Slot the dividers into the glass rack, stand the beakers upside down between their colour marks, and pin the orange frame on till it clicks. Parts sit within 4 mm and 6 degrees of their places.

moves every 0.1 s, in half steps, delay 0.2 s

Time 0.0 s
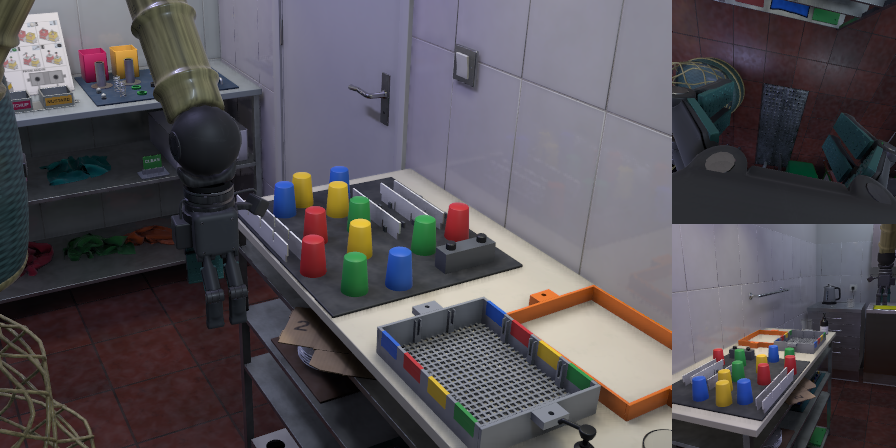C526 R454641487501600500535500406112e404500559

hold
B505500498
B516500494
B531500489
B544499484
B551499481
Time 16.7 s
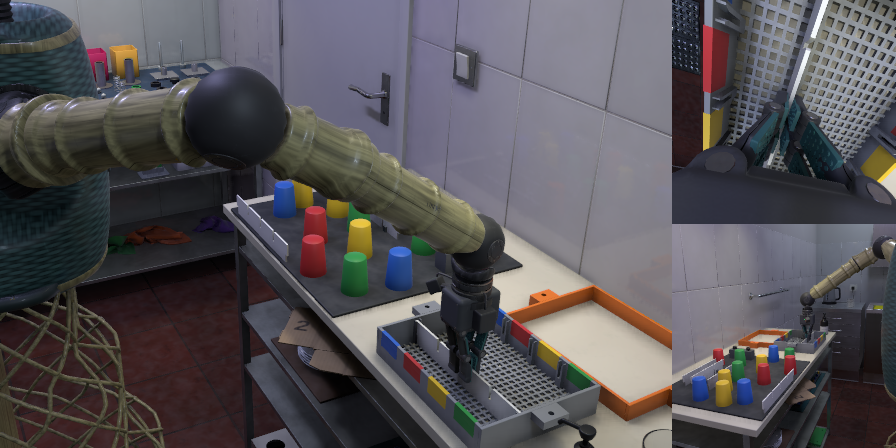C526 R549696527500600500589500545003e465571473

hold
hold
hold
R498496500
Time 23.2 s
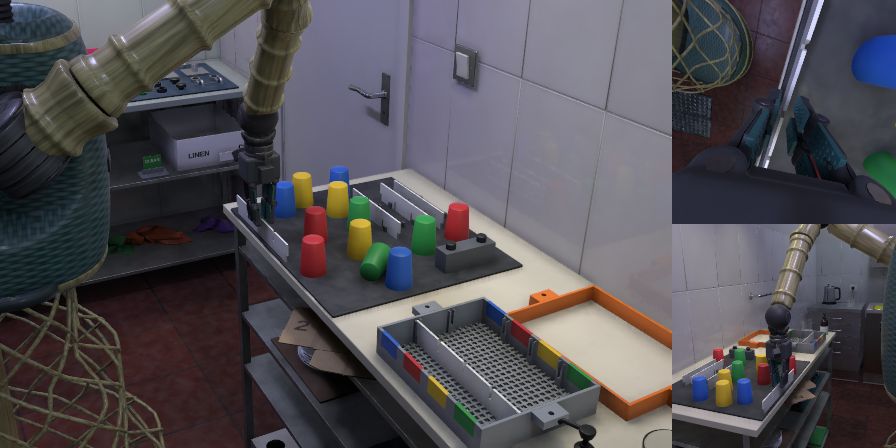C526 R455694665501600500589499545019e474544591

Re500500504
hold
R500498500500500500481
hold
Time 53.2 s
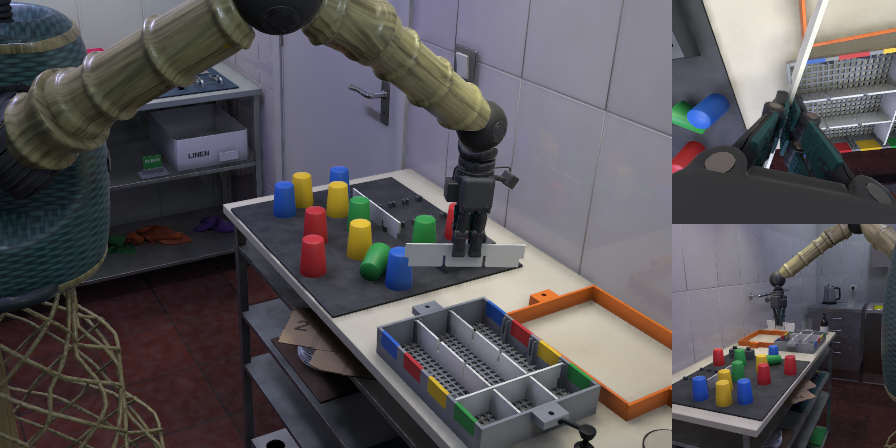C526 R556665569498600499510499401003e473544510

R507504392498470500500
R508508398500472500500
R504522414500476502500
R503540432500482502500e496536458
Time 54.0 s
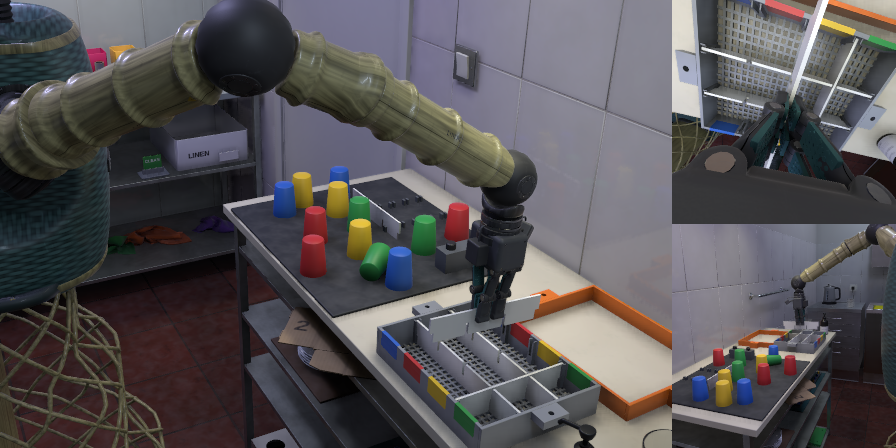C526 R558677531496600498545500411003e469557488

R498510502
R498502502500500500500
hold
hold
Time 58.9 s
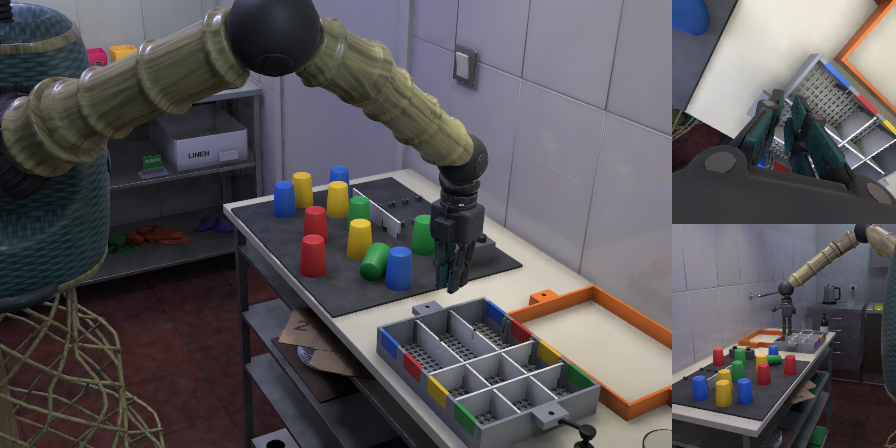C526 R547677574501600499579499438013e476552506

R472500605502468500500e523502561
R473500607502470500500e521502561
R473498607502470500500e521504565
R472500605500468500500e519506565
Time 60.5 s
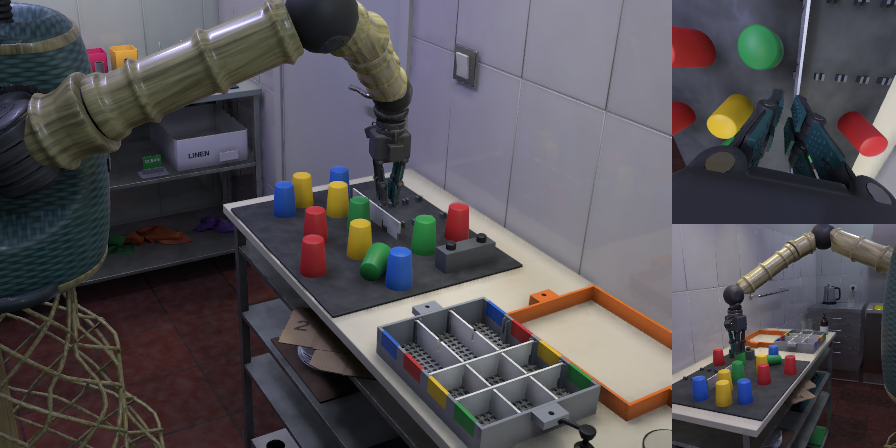C526 R525677668501600500596500529013e489562570

R485508565502480498500e498522552
R488522545502488498500e502526536
R491528526500492500500e503526524
R498526510
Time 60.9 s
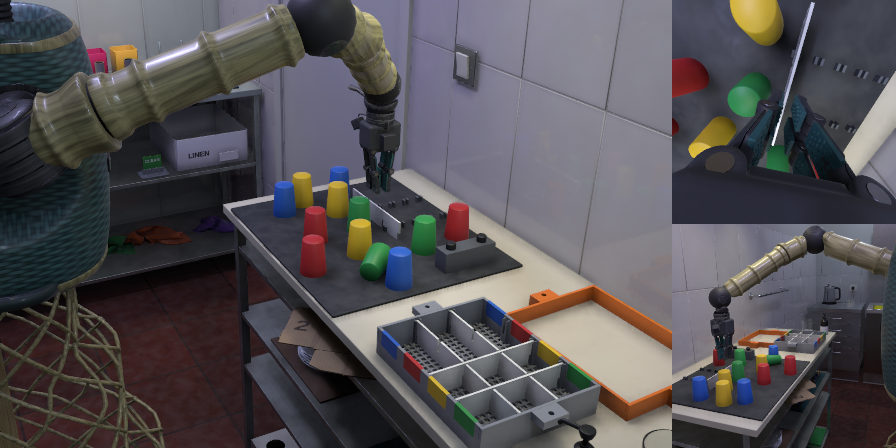C526 R521680684501600499590499544013e489567582

R500518502
hold
R498500500
hold
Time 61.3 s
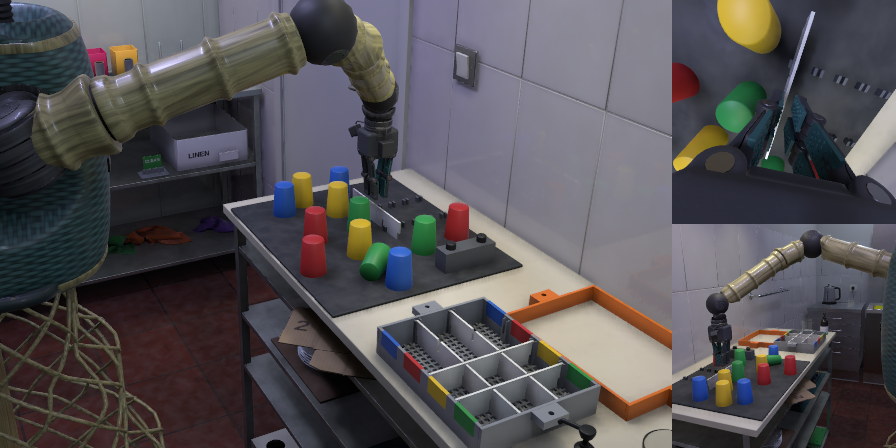C526 R521684684501600499589500545013e489570584

hold
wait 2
R500500498
hold
hold
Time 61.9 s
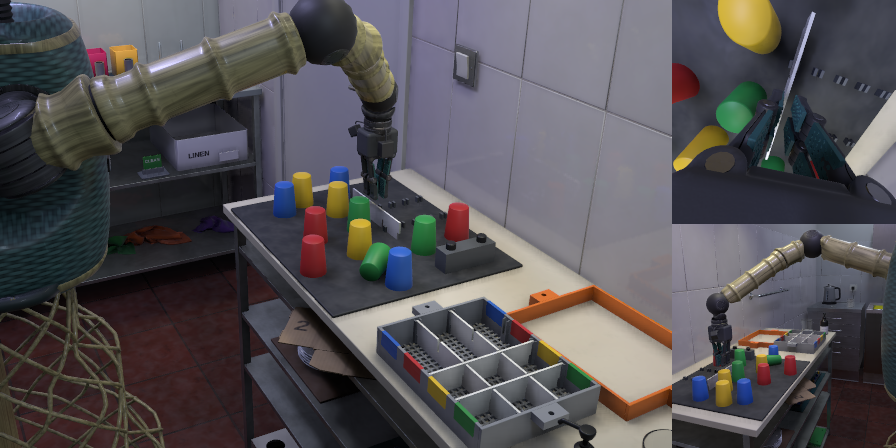C526 R521684684501600499589500545013e489570584

hold
R500516502
R500534502
R498544500
R500542498
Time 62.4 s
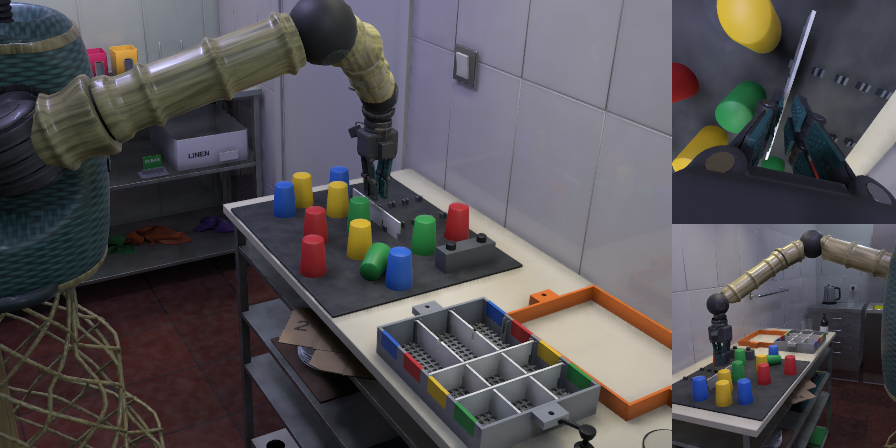C526 R521686684501600499589500545013e489572585

R500532498
R500520500
hold
R498502500
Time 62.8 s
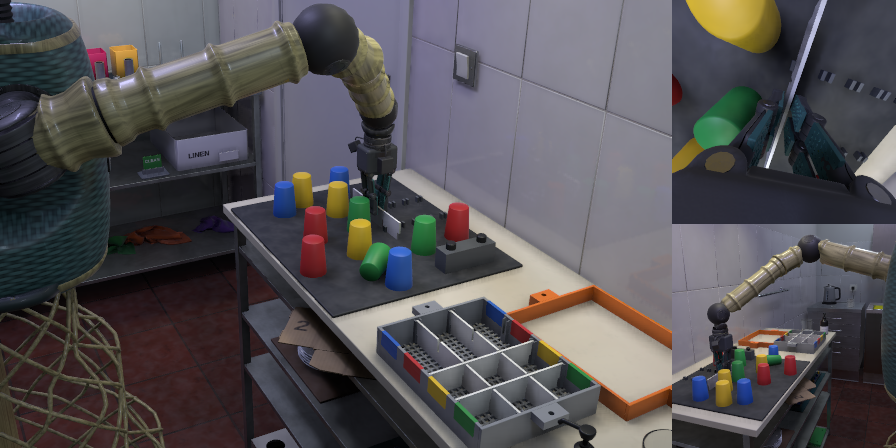C526 R521694684501600499589500545013e490576586

R498500500500500500487
R500500500
Re504508496
hold
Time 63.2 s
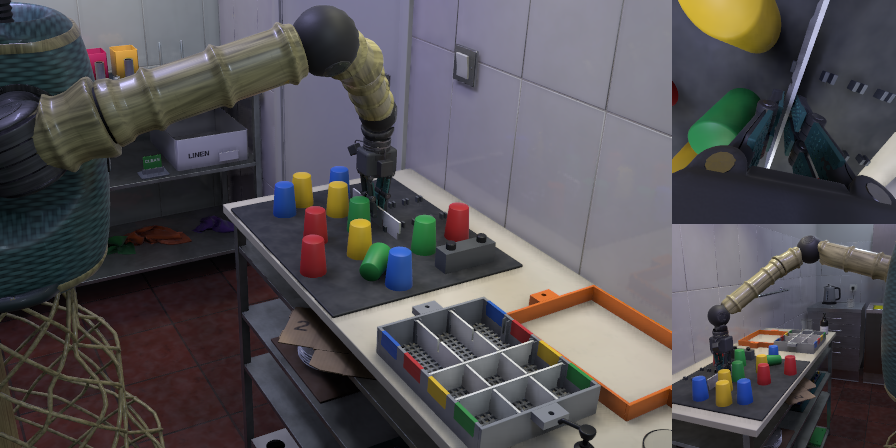C526 R521695684501600499589500545003e490576587

R500496500
R500478500
R500456498
R502436490500504500500
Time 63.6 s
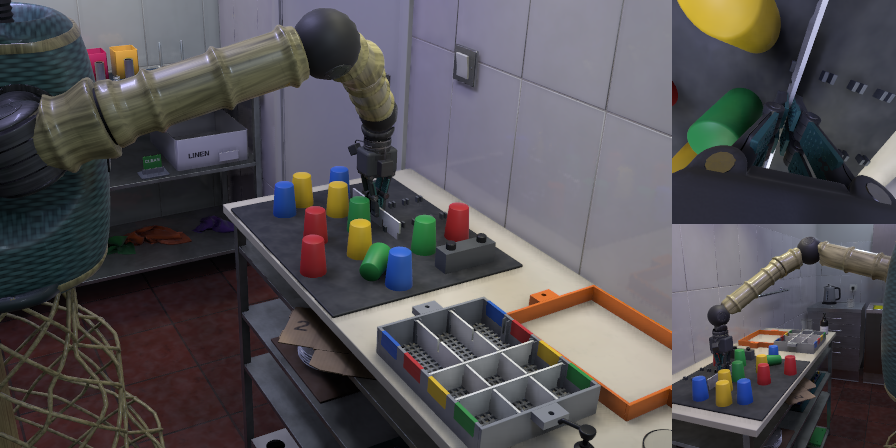C526 R521694684501600499589500545003e490575586

R505426478500508500500e492454464
R510430454500514500500
R515440429500522502500
R518454413500530502500
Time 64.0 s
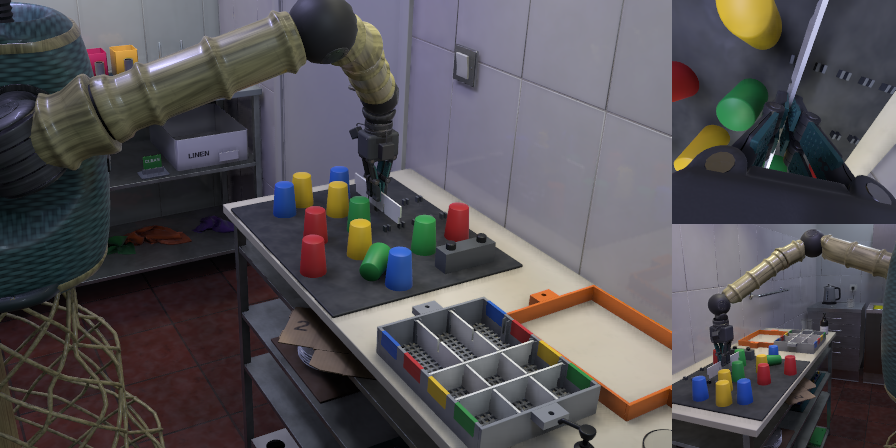C526 R522680680501600500591499541003e488565578

R522470403498532502500e497464422
R522484399498534502500e497472420
R524492399498534502500e495476424
R522496399498534500500e493478426
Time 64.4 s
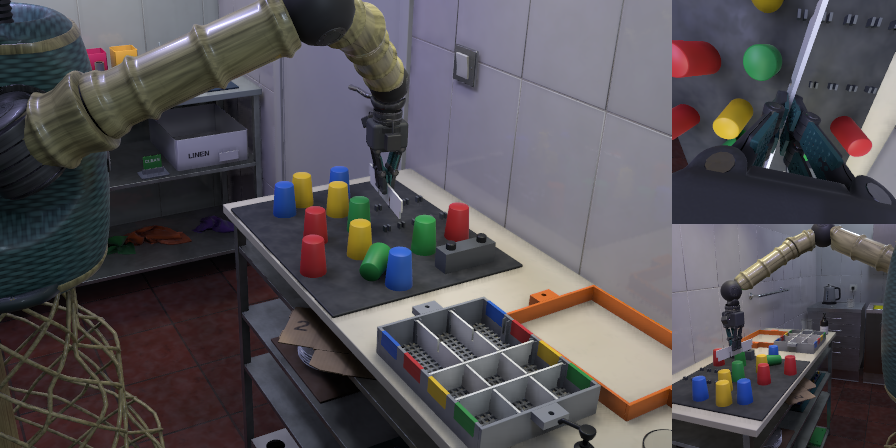C526 R526671661500600500598500520003e487556561

R522498397498534500500e491480428
R522500397498534502500e489484430
R522498397498534502500e487486430
R524498397498534500500e485486433
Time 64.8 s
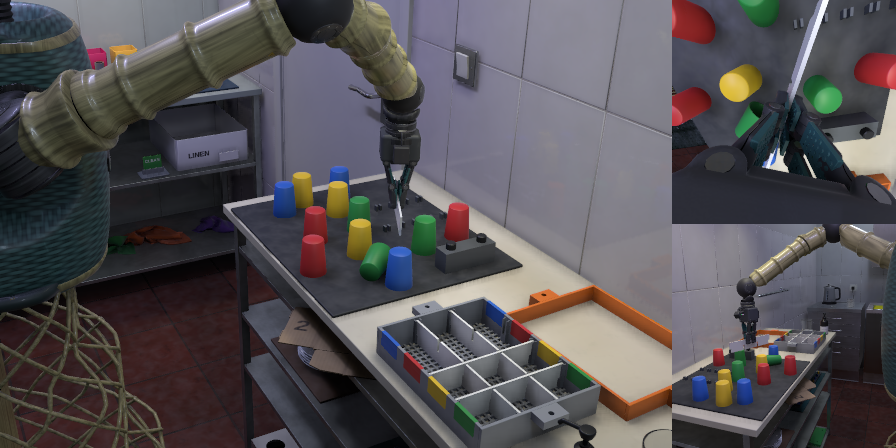C526 R531671638500600500600500493003e485552544

R524498399498534500500e483486435
R522500399498534500500e483490437
R522500399496534500500e481492437
R522500397496532500500
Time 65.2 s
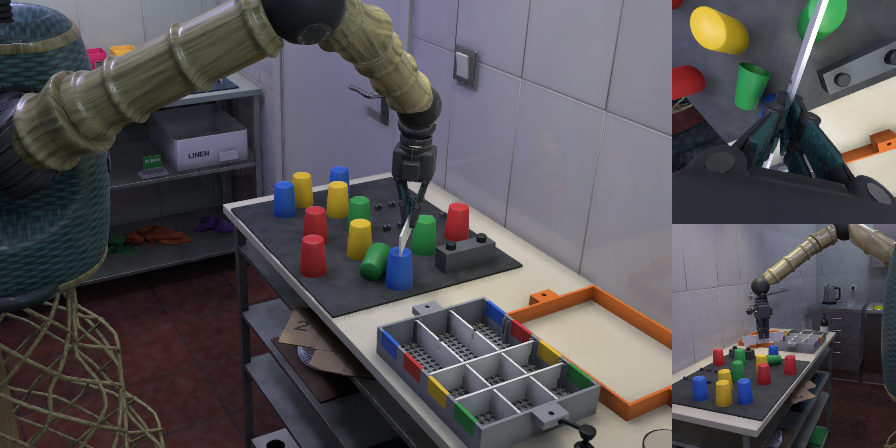C526 R536671612499600499593501464003e482549528

R524498397498532500500
R522498399498534502500e479496441
R522498399498534502500e479498441
R522500399498534500500e480498445
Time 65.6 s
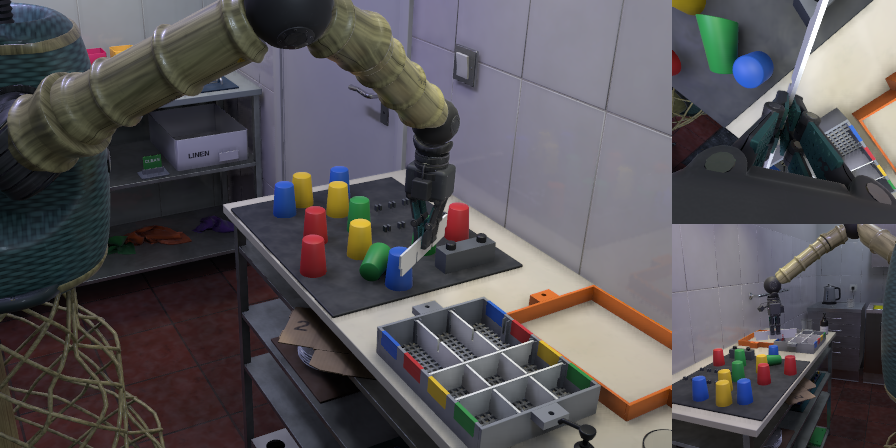C526 R541671589498600499581501442003e477548514

R522498399498534500500e478500447
R522498399496534500500e478502451
R522500401496532500500e480504455
R518508413498528500500e484506463
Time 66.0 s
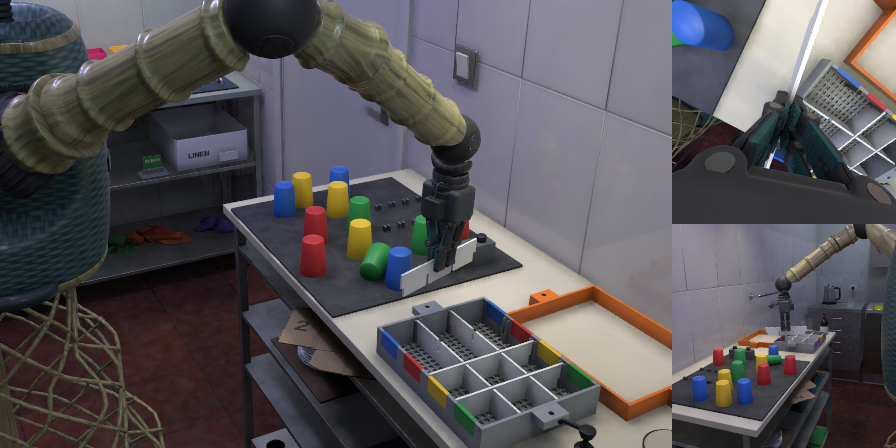C526 R545671569497600499566501424003e472548502

R515518429498524500500e491510472
R512528447498518500500e499514484
R507534468498512500500e506516494
R501532486e508514500
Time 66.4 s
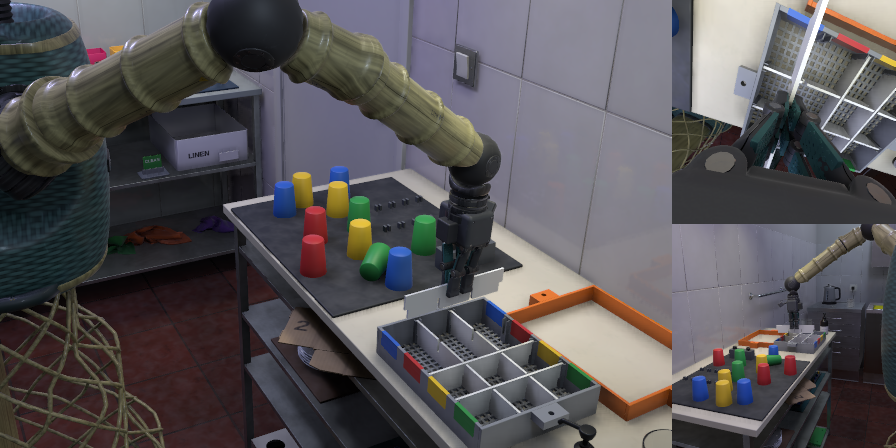C526 R549674551496600498549501413003e470550495

R500522496e506508502
R500508500e504504500
Re502502500
hold
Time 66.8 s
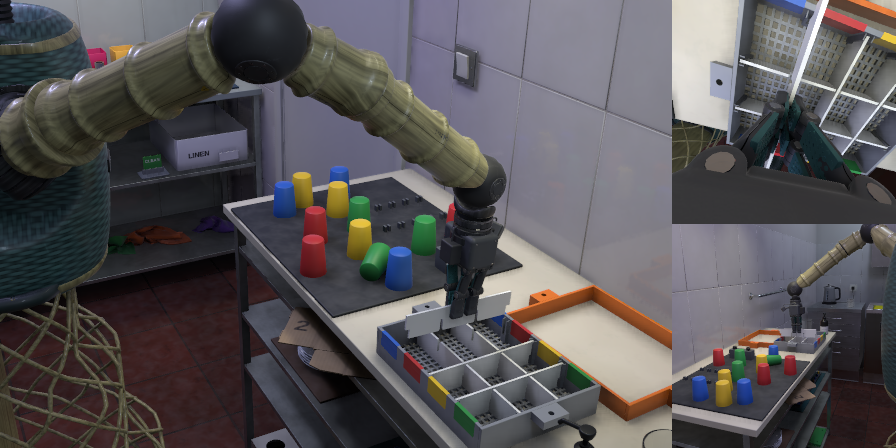C526 R550680548496600498546500411003e471553495

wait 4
R498500502
hold
hold
hold
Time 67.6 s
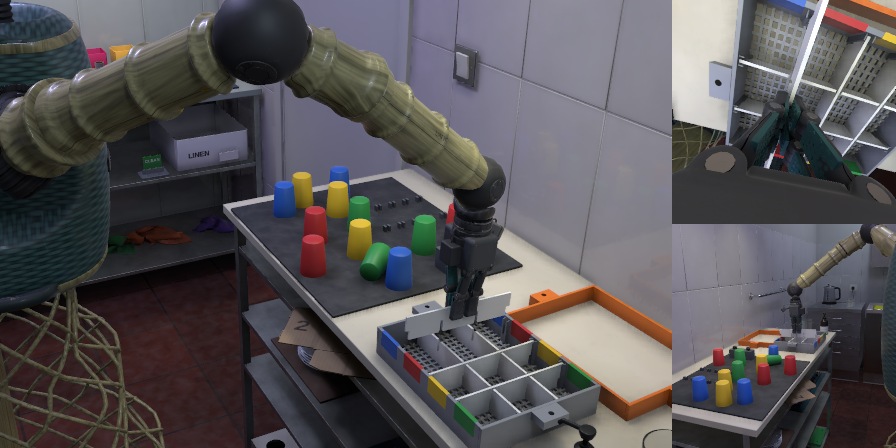C526 R550680548496600498546500411003e471553495

R498506500
R498514500500502500500
R500522500
R500524502
R498520502
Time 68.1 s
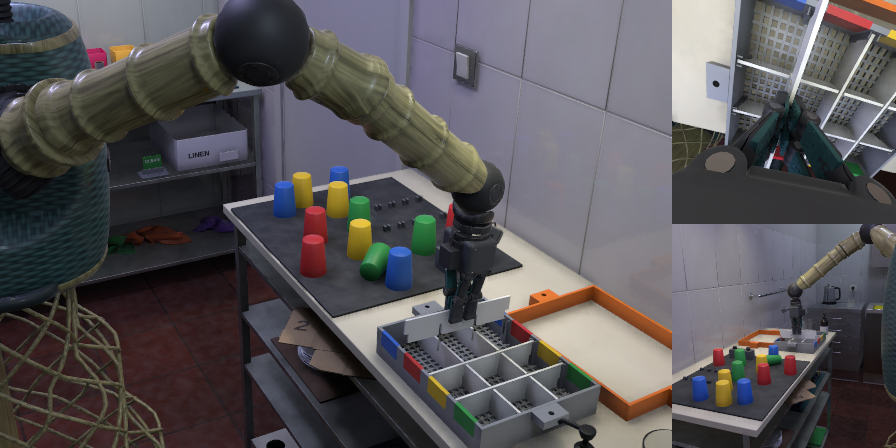C526 R550683548496600498545500411003e472554496

R498516502
R500512502
R502510502
R502510502
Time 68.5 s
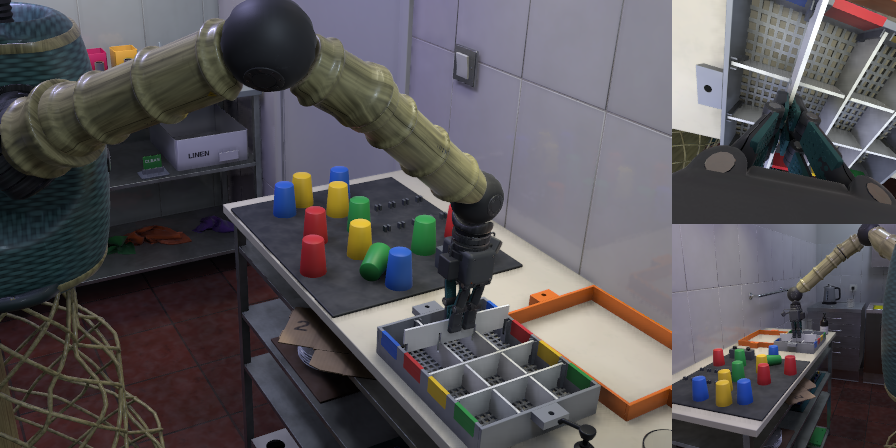C526 R550688548496600498545500411003e474556497

R500514502502500498500e502510494
R498518500502500494500e499510488
R496520500502500494500e500510490
R496522500502500496500e502508496
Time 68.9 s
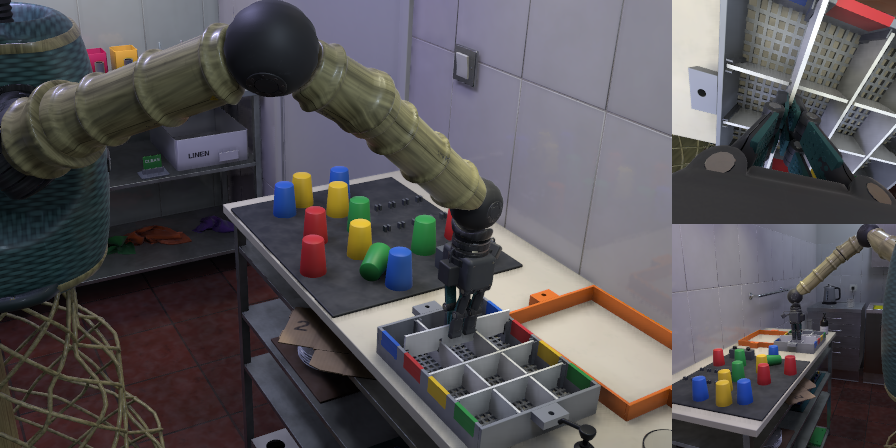C526 R550691548498600499545500411003e474558496

R498522500502500498500e504508502
R498516500e504508502
R498508500
R500502502
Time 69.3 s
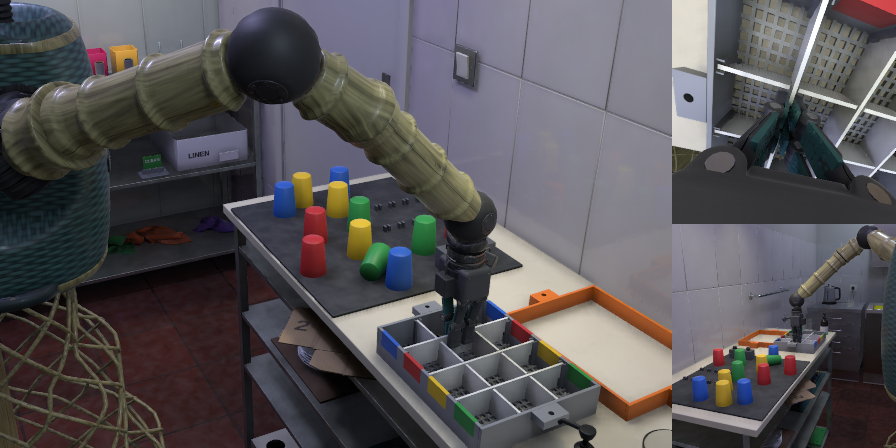C526 R550695548500600500545500411003e475560496

hold
hold
R500498500500500500510
hold
hold
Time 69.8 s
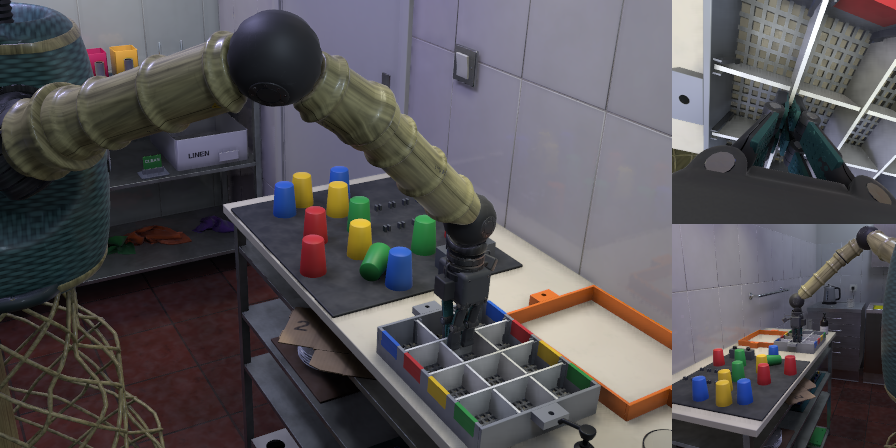C526 R550696548500600500545500411003e475560496

R498500502
R498496502
R500478502
R500456502
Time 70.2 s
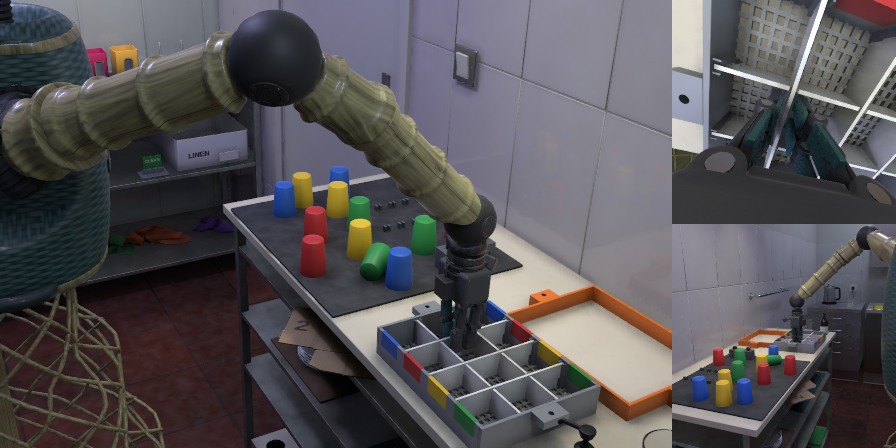C526 R550696548500600500545500411016e475560496

R494440510500506500500
R489434524500514500500e480460505
R486442543500522500500e489460520
R482456557498530500500e496458538
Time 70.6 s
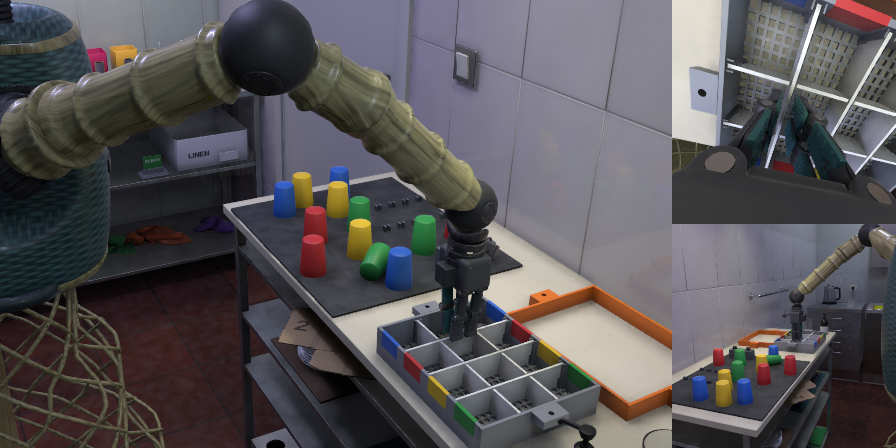C526 R549686549500600500542500409016e471553496

R479470563498534500500
R479482565500536502500
R479488565500536502500
R479494563500534500540
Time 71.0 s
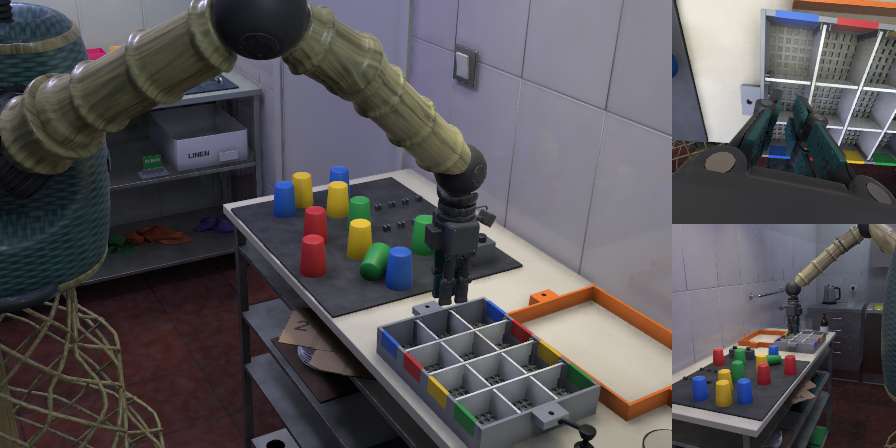C526 R545677563500600500516500401016e471544506

R479498563500534500540e504476556
R477498563500536500540e504480556
R477500563500536500537
R479500563500536500500
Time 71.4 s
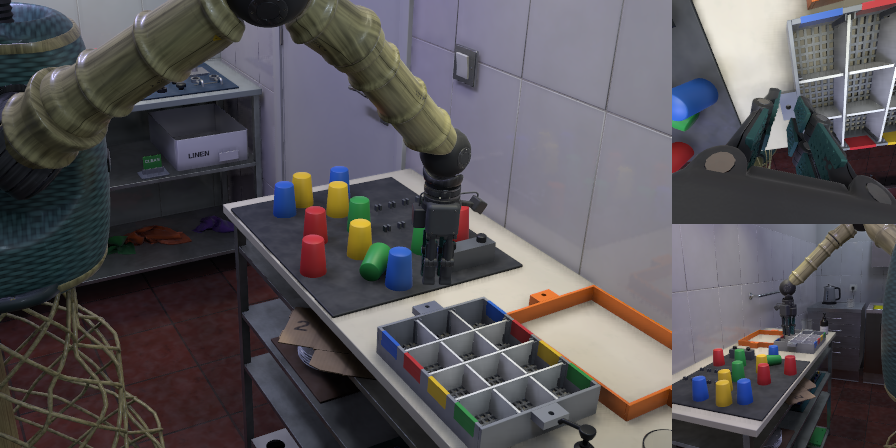C526 R540676577500600500489500401055e472538520

R479500563500536500500
R479498565502534500500e501482562
R477498565502534500500e499484562
R477500563500534500500e497484566
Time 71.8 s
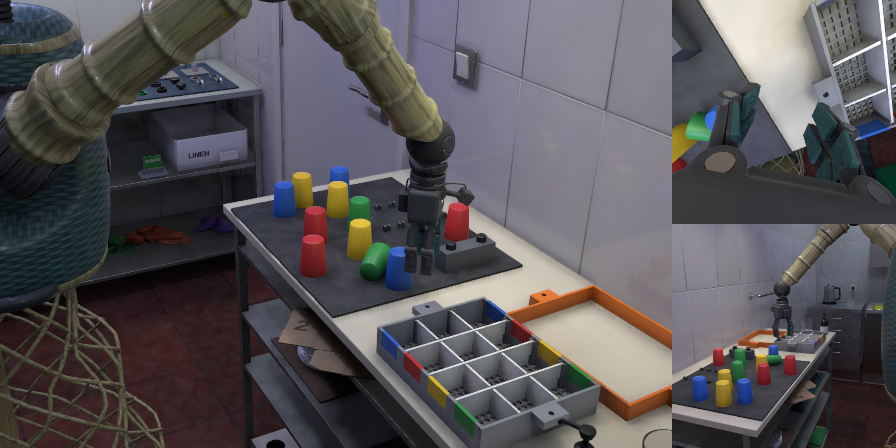C526 R536676589500600499466500406067e473533535

R478500559500532500500e495488564
R482500555500530500500e492488558
R486500545500526500500e494492548
R487500535500520500500
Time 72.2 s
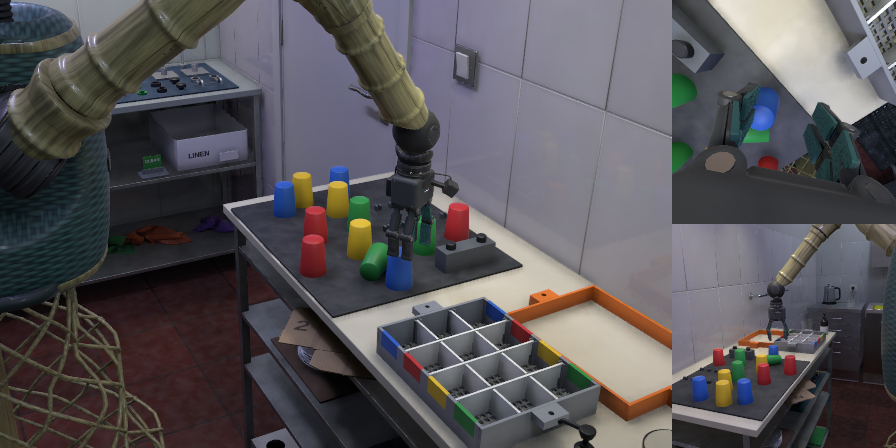C526 R531676604500600500440500420067e471530550

R491500522500512500500
R495498514500508500500
R498498508
hold
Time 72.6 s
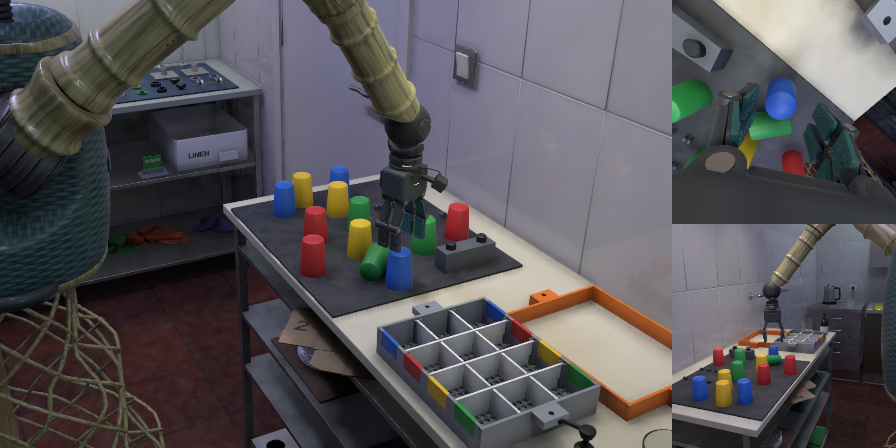C526 R529676610500600499432500427067e470529557

hold
hold
hold
R500518500
